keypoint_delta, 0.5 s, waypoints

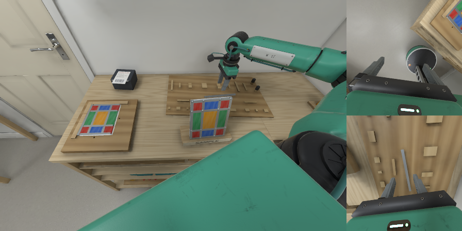R 256 449 559, 0 100 0, -10 0 99, 50. L -509 275 28, 0 100 0, 88 0 47, 110. Base. Head -28 52. Camera 549, 0 79 62, 100 0 0

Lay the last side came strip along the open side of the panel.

R529503513501500500500500500 L500500500 B500500500
